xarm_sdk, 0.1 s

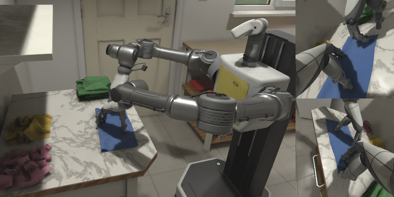R 590 -162 837, -13 -11 -99, 74 65 -17, 40, tips 14 23 134, 25 79 135, 6 79 135, -11 80 131. L 661 -27 818, 1 0 -100, -70 71 0, 99, tips 9 7 134, 25 -108 135, 7 -108 135, -11 -109 132. Base. Camera 841 865 1457, -30 -82 -49, -95 32 5
right.set_servo_cartesian([590.3, -161.9, 836.8, -170.3, -0.1, 131.6])
right.set_gripper_position(328)
right.move_thumb(14.0, 22.9, 134.3)
right.move_index(25.1, 79.1, 135.4)
right.move_middle(6.2, 79.2, 134.9)
right.move_ring(-11.1, 79.9, 131.5)
left.set_servo_cartesian([660.8, -26.6, 818.1, -179.8, 0.3, -135.3])
left.set_gripper_position(809)
left.move_thumb(9.2, 6.6, 133.9)
left.move_index(25.3, -108.1, 135.5)
left.move_middle(6.9, -108.4, 135.3)
left.move_ring(-10.9, -109.2, 131.6)
base.move(0.0, 0.0, 0.0)

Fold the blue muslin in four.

right.set_gripper_position(329)
right.move_thumb(13.9, 23.0, 134.3)
right.move_middle(6.2, 79.3, 134.9)
right.move_ring(-11.1, 79.8, 131.4)
left.set_servo_cartesian([660.5, -26.7, 816.2, -179.7, 0.2, -135.3])
left.set_gripper_position(804)
left.move_thumb(9.0, 5.8, 134.0)
left.move_index(25.2, -108.0, 135.5)
left.move_middle(6.9, -108.1, 135.3)
left.move_ring(-10.8, -109.4, 131.6)
